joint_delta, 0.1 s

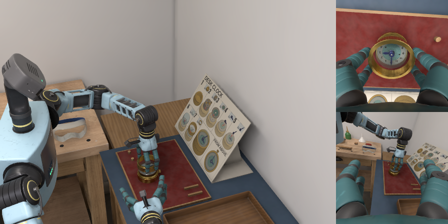R joints 23 44 -12 102 132 -82 11, 429 -136 262, -13 99 -7, 97 14 22, 112, tips 19 -66 131, 19 66 131, -19 66 131, -19 -66 131. L joints 58 50 -60 111 -107 101 163, 446 205 90, 0 0 -100, -33 94 0, 72, tips 19 43 131, 19 -45 131, -19 -45 131, -19 43 131. Torso joints 723. Base. Camera 438 -1214 1277, 5 83 -56, 100 -6 0

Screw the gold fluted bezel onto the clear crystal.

L494501497500494493499485t499483498i500526497m500527497r500474497 B500500500
